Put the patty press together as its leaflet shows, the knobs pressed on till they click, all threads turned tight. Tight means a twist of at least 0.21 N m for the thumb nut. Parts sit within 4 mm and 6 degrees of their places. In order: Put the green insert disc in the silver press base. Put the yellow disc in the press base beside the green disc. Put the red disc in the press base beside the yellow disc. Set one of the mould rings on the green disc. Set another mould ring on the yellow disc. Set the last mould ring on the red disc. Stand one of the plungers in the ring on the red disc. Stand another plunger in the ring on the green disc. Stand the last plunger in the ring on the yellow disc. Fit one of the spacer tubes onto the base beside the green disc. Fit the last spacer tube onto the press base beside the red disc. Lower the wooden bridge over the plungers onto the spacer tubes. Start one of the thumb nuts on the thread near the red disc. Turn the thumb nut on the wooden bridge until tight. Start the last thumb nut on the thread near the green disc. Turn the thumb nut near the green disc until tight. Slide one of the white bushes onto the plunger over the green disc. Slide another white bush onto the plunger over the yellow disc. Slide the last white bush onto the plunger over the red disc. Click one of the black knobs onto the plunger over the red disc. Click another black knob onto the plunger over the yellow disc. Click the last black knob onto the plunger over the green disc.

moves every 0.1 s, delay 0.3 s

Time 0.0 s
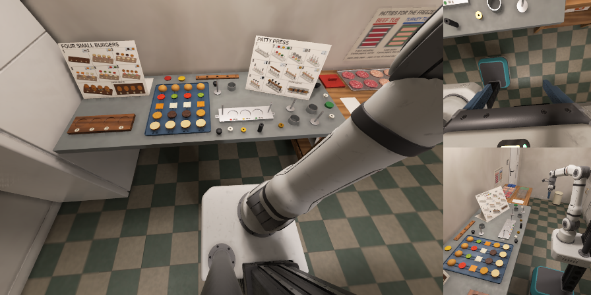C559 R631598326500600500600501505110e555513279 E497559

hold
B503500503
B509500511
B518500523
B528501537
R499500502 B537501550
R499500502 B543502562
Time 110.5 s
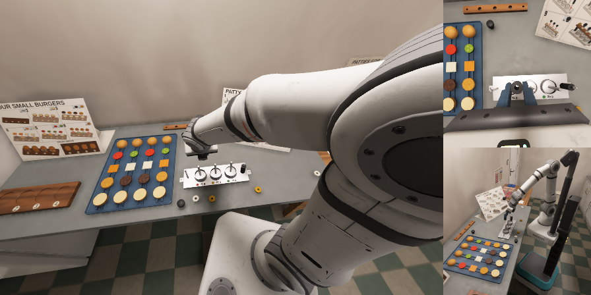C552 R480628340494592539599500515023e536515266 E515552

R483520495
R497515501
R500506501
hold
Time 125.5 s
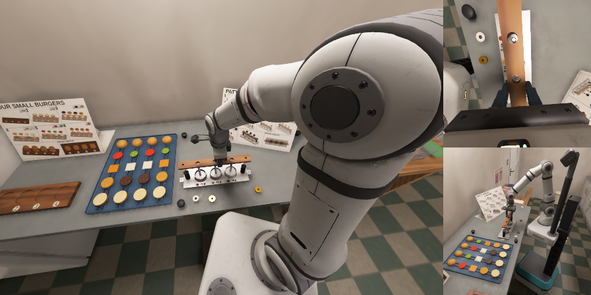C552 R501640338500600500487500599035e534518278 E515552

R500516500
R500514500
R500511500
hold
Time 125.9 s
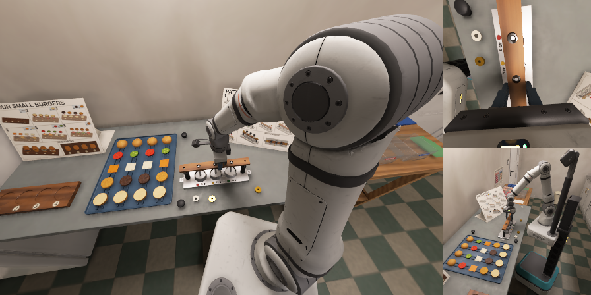C552 R501646338500600500487500599035e532519282 E515552

R500502500
hold
hold
R500503500
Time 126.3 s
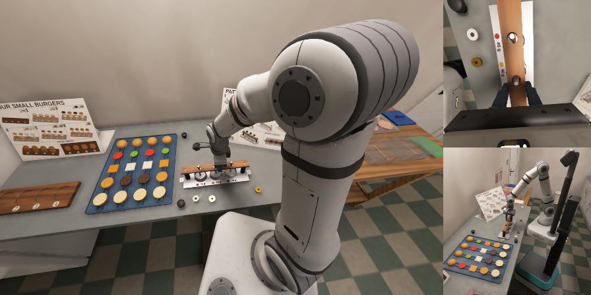C552 R501650338500600500487500599035e530520285 E515552

R500506500
R500508500
R500508499
hold
R500502500
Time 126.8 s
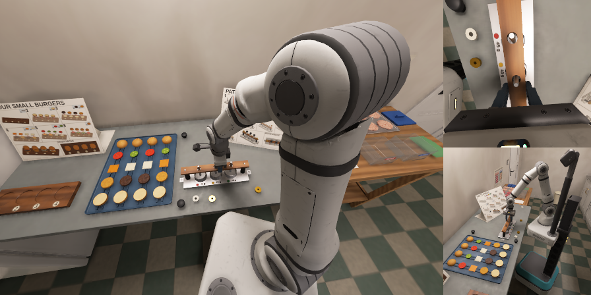C552 R501652338500600500487500599035e529521286 E515552

hold
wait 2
R500500499500500500510
R500500499500500500509
hold
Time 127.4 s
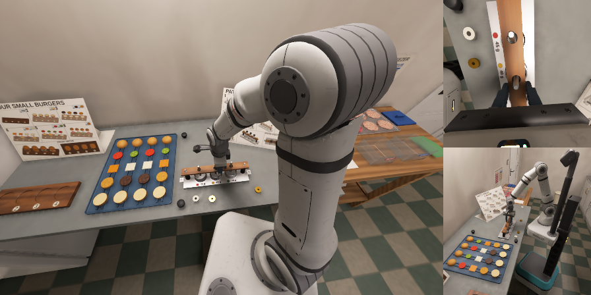C552 R501653338500600500487500599035e529522288 E515552

hold
R501494500
R501485500
R500474499500502500500
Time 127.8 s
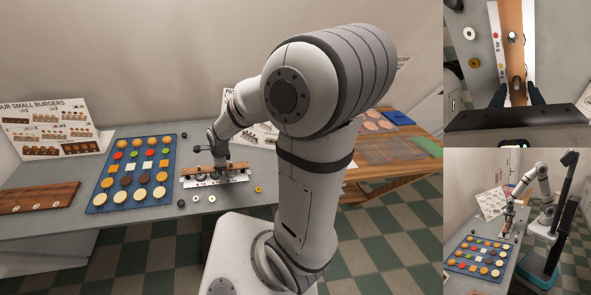C552 R501653338500600500487500599044e529522288 E515552

R499465496500506500500
R497466490500514500504
R495477482500525500500
R493489476500534500500
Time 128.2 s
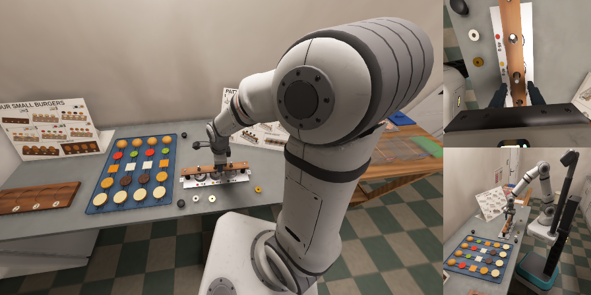C552 R501646338500600500489500599044e531520284 E515552

R493495474500539500500
R493497472500541501500
R493498472500542501500
R492503472499541501500
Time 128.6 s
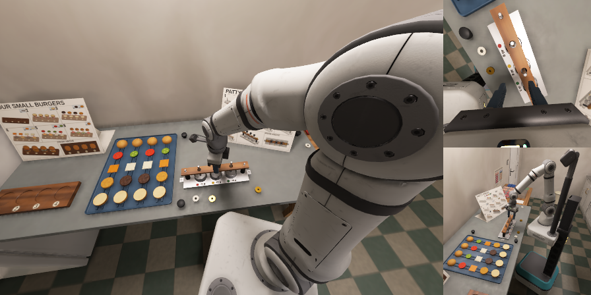C552 R499638330500600500526500596048e535516273 E515552

R492511472499541500500
R493522474499539500500
R494534477499535501500
R495540481499530501500
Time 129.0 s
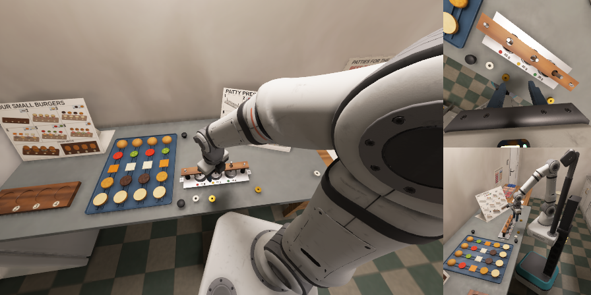C552 R495638319500600501575500566048e537515266 E515552

R495539485500524500500
R496533489500516500500
R498525493500509501500
R500516497500505501500
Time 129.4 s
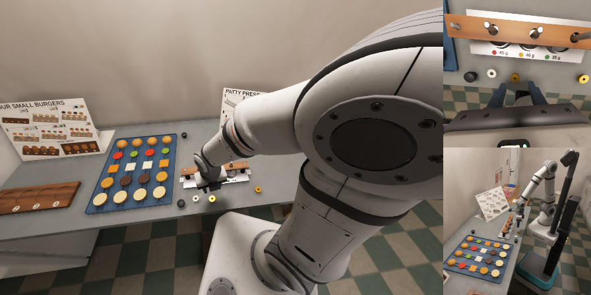C552 R493652310500600500597500525048e532516270 E515552

R500507499
hold
hold
hold
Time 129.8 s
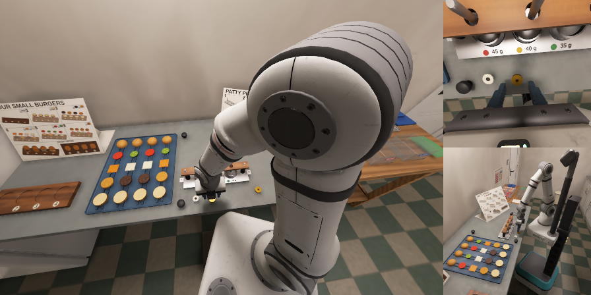C552 R492661308500600500599500512048e523519277 E515552

R500506500
R501513500
R501519500
R500520500
R500517500
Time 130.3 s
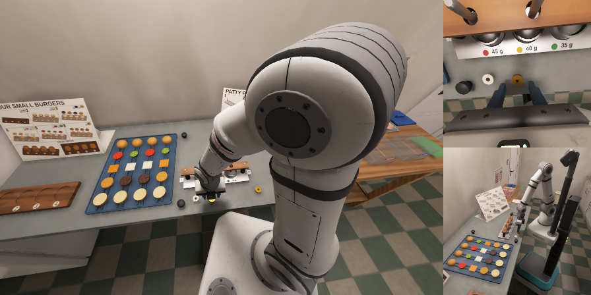C552 R492662308500600500599500512048e522520278 E515552

R500512500
hold
R500502500
R500500500
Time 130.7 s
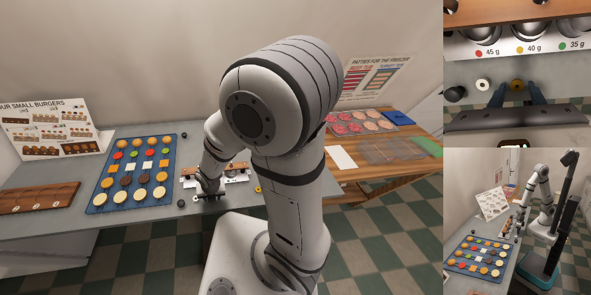C552 R493669308500600500599500512048e516524284 E515552

R500500500500500500470
hold
hold
hold
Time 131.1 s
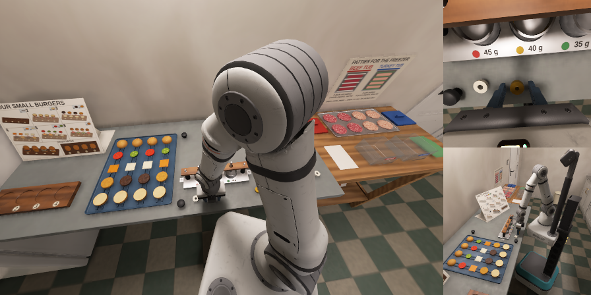C552 R493671308500600500599500512048e515525285 E515552

hold
hold
hold
hold
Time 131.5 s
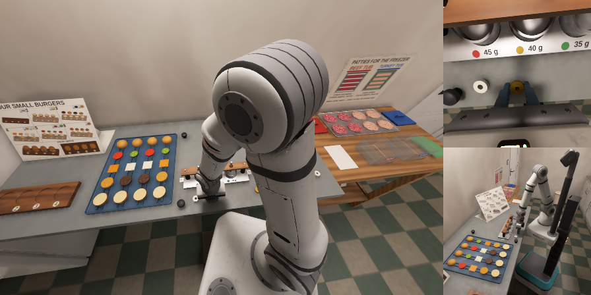C552 R493671308500600500599500512029e515524285 E515552

R500489500500499500500
R499477501500497500500
R496465503500491500500
R492458506500484500500
R487448509500476500500
R484441510500470499500
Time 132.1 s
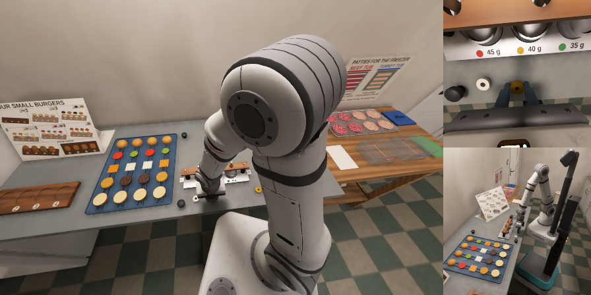C552 R492667308500600500599500514028e519522282 E515552

R481443512500463499500
R478452515500458499500
R476470518500454500500
R475486518500452500500
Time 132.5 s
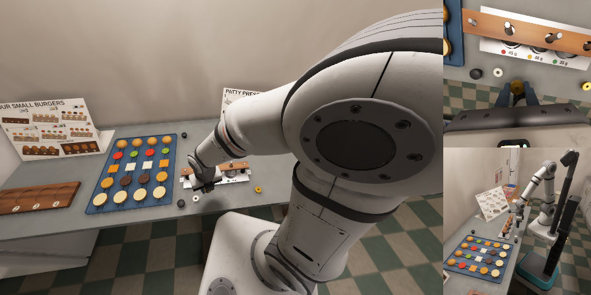C552 R488647311500600500590500544028e531516269 E515552

R475497518500452500500
R475500518500452500500
R475501517500451500500
R475502517501451500500
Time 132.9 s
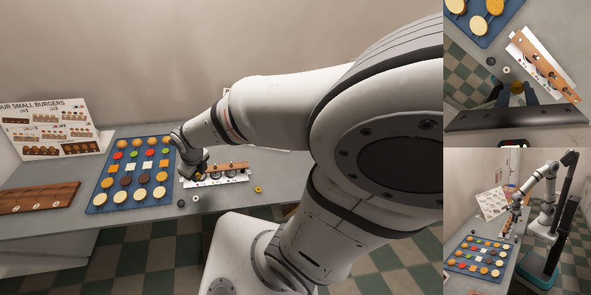C552 R478633318500600500547500588028e532516268 E515552

R476505516501454500500
R479507515501459500500
R482508512500465500500
R486508510500472500500
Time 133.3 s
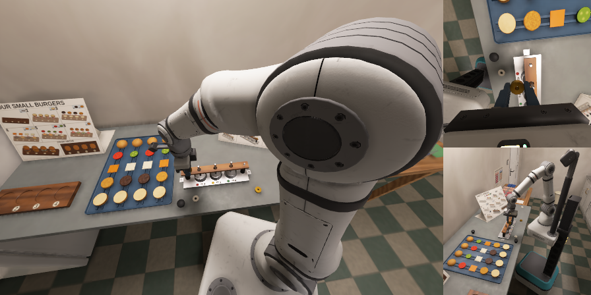C552 R468633325500600500481500598028e524519275 E515552

R491510507500482500500
R495511504500490501500
R498508501500495501500
hold
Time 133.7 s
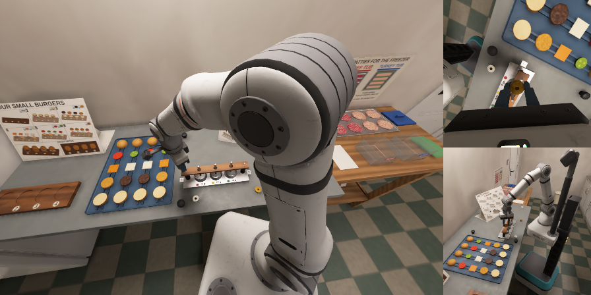C552 R461637330501600500436501577028e517522280 E515552

R500500500
hold
hold
R503506503
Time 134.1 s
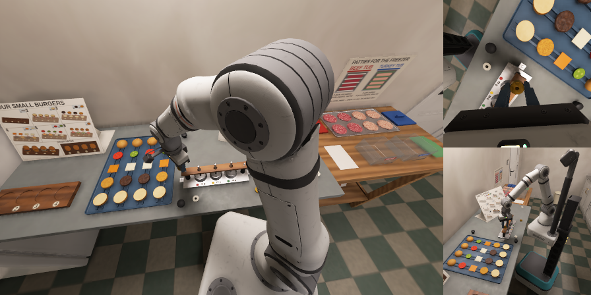C552 R460640331500600500428500570028e515524282 E515552

R506512506
R506517508
R504517506
R503514503
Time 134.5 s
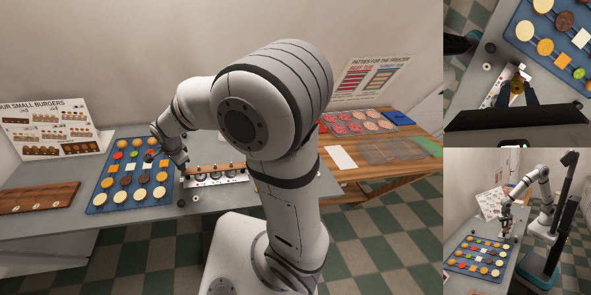C552 R460640331500600500428500570028e514524283 E515552

R501510501
R500505500
R500502500501500500500
hold
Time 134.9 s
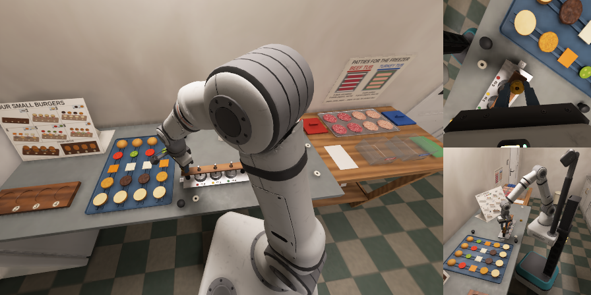C552 R462647334500600500428500570028e512526287 E515552

hold
R500502500
R500504500500504500500
R500504501500522500500
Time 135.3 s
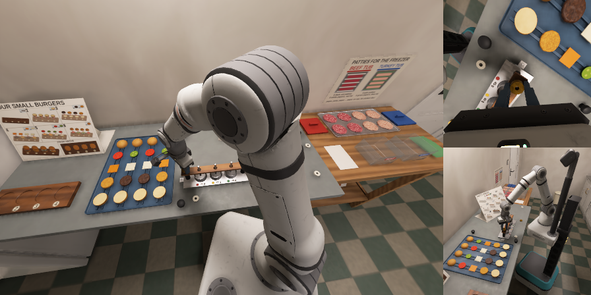C552 R462649334500600500428500570028e512526287 E515552

R500502501500543500500
R499502501500555500500
R499502501500558501500
R499502501500558501500
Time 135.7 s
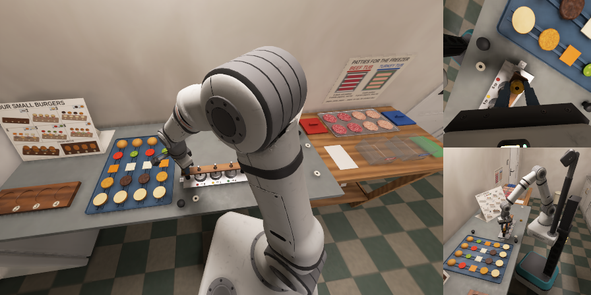C552 R462649334500600500437500577028e511527287 E515552

R499502501500559501500
R499502501500559501500
R499502501500558501500
R499502501500558501500
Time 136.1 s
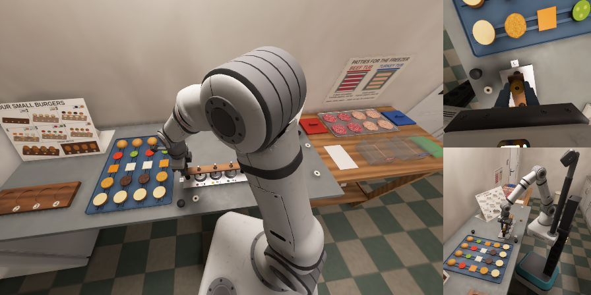C552 R462649334500600500509500600028e511527287 E515552

R499502501500558501500
R500502502499558501500
R500502502499558501500
R500502501500559501500
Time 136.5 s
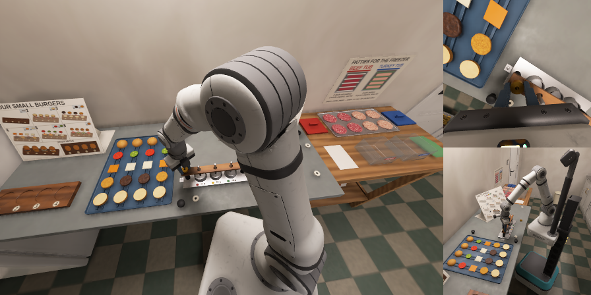C552 R462649334500600500579500562028e511527287 E515552

R500502500500559500500
R500502500500558500500
R500502500500558501500
R499502501500558501500
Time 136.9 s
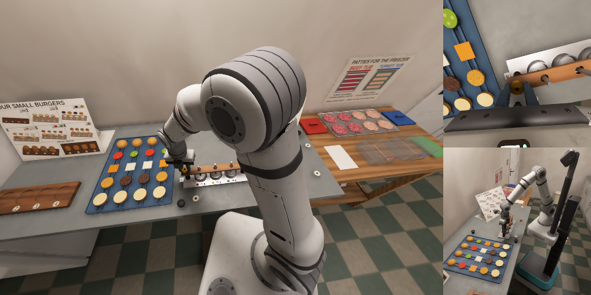C552 R462649334500600500599500486027e511527287 E515552

R499502501500558501500
R499502501500558501500
R499502501500559501500
R499502501500559501500
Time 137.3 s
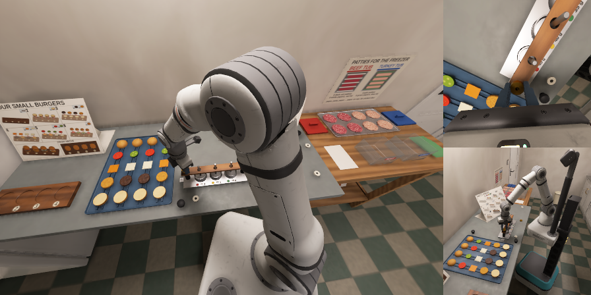C552 R462649334501600500558500418027e511527287 E515552

R499502501500555501500
R499502501500536501500
hold
hold
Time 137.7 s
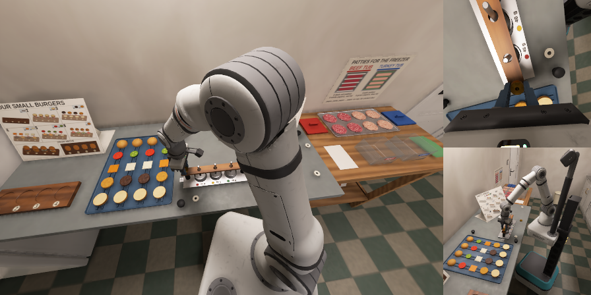C552 R462649334501600500481500402027e511527288 E515552

hold
R499502502500500501510
R499502502500500501509
hold
hold
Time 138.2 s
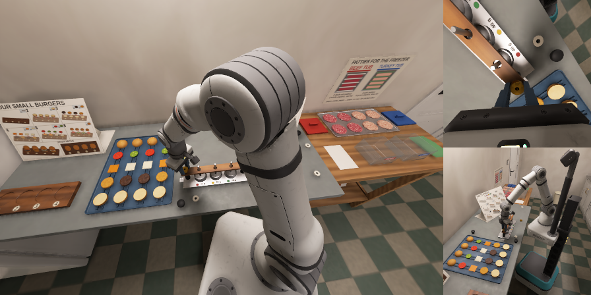C552 R462649334501600500451500413027e511527288 E515552

hold
hold
R500500500501488500500
R500500500501465500500
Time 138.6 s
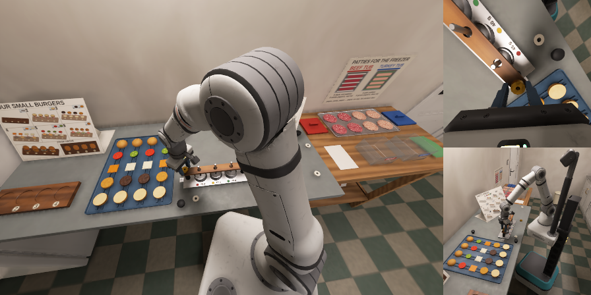C552 R462650334500600500451500413036e511527288 E515552

R500500499500447500500
R500499499500441499500
R500500500500440499500
R500499500500440500500
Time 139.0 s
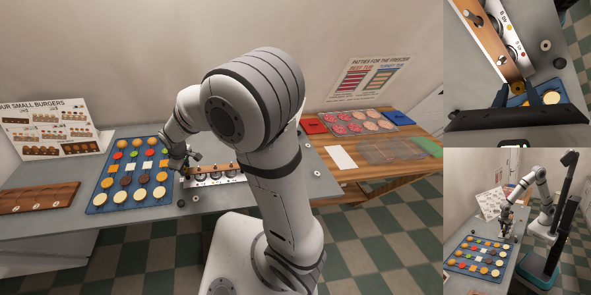C552 R462650334500600500480500402036e511527288 E515552

R500500500500440500500
R500499500500440500500
R500500500500440500500
R500499500500440500500
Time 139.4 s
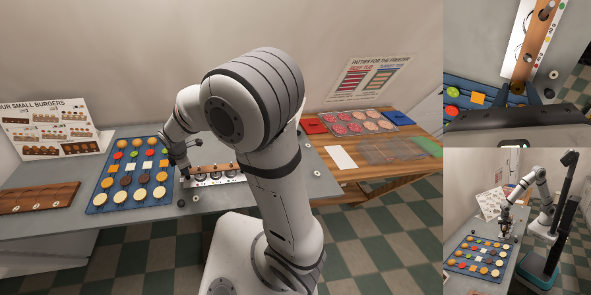C552 R462650334500600500560500420036e511527288 E515552

R501500500501440500500
R500499500501439500500
R500499500500439499500
R500499500500440499500
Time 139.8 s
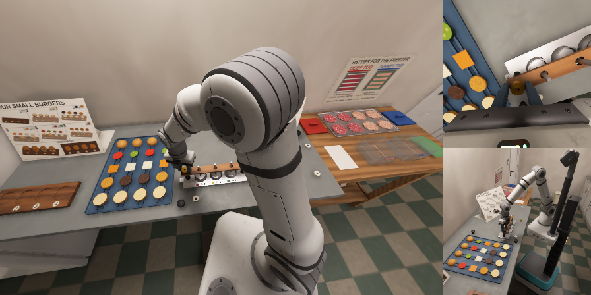C552 R462650334500600500600500491036e511527288 E515552

R500500500500440499500
R500500500500440500500
R500500500500440500500
R500500500501440500500
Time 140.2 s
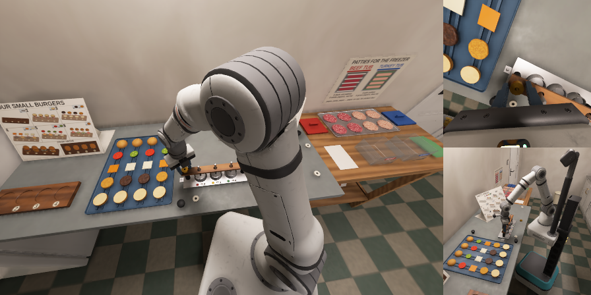C552 R462649334500600500572500569036e511527287 E515552

R500499500501440500500
R500499500500440500500
R500499500500440499500
R500500500500439499500
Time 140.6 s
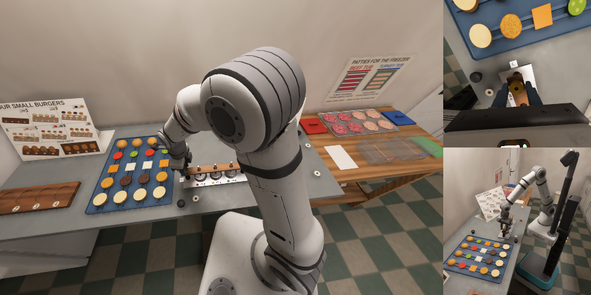C552 R462650334500600500496500600036e511527287 E515552

R500499500501439500500
R500499500500440500500
R501499500500440500500
R500500500500440500500
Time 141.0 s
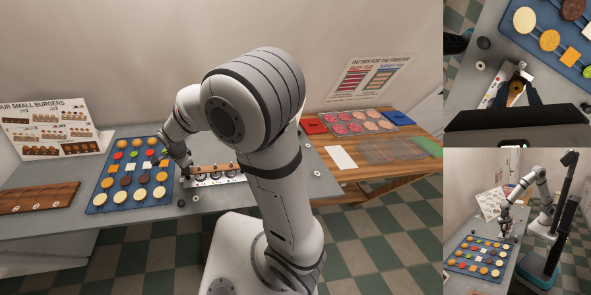C552 R462649334501600500423501563036e511527287 E515552

R500500500500453500478
R500500500500475500500
hold
hold
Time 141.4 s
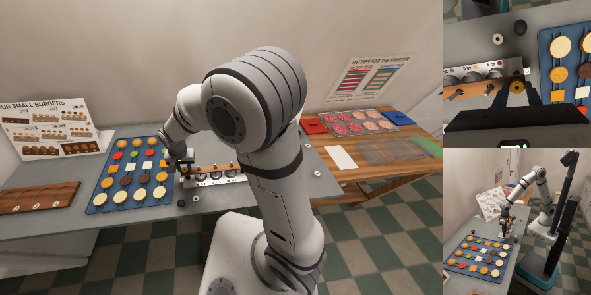C552 R462649334500600500401500485036e511527287 E515552

hold
hold
R500500500500513500500
R500500500500535500500
R500500500500552500500
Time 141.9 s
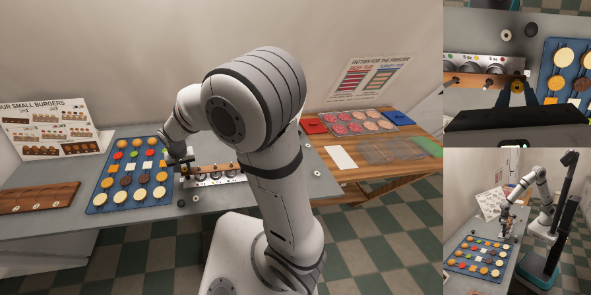C552 R462649334500600500404500473027e511527287 E515552

R500500500500559500500
R500500500500560500500
R499500500500561501500
R499500500500561501500
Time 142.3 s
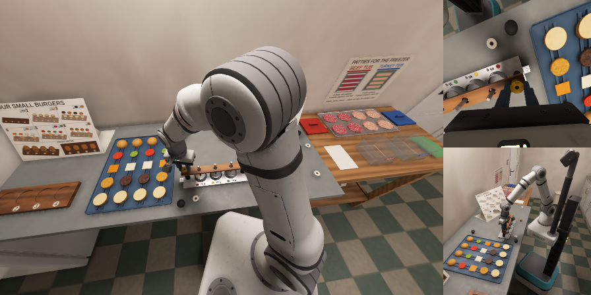C552 R462649334500600500403500524027e511527287 E515552

R499500500500560501500
R499500500500560501500
R498500501500560501500
R498500501500560501500
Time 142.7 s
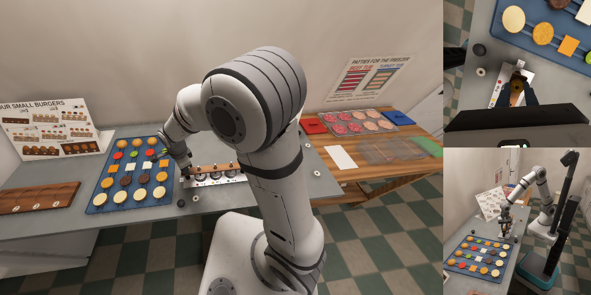C552 R462649334500600500454500589027e511527287 E515552

R498500501500560501500
R498500502500561501500
R498500502500561501500
R499500502501560501500
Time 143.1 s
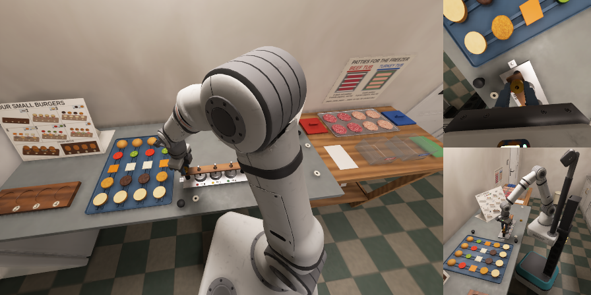C552 R462649334501600500535500594027e511527287 E515552

R499500502501560501500
R499500503500560501500
R499500503500561501500
R500500503501561501500
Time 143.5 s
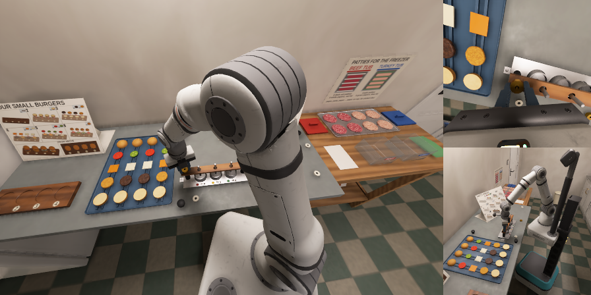C552 R462649333501600500593500536027e511527287 E515552

R500500503501560501500
R500500503500560501500
R501500502500560500500
R501500502501560500500
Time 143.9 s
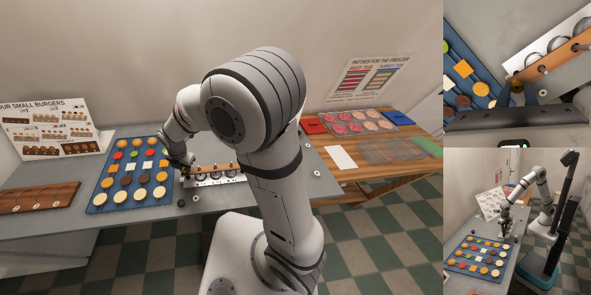C552 R462649333500600500588499453027e511527288 E515552

R501500502501560500500
R501500502500561500500
R501500501500561500500
R501500501501548500500
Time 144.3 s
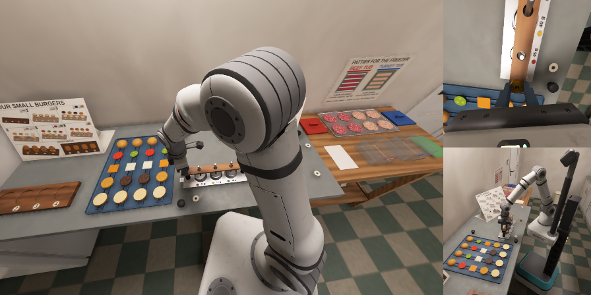C552 R462649333500600500524499403027e511527287 E515552

R501500501501525500500
hold
hold
hold
